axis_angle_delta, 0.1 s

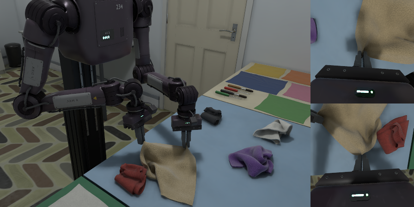R 327 -68 861, 18 0 -98, 0 -100 0, 3. L 456 55 833, 9 -2 -100, -75 -67 -5, 5. Base. Camera 853 -688 1425, -53 72 -45, 80 60 2

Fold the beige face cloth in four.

right position: 2.0 -0.5 1.8; rotation: 0.08 -0.98 -0.16 3.4; gripper: 0.6
left position: 0.7 0.7 2.7; rotation: -0.20 -0.43 0.88 6.8; gripper: 0.6
base: 0.0 0.0 0.0
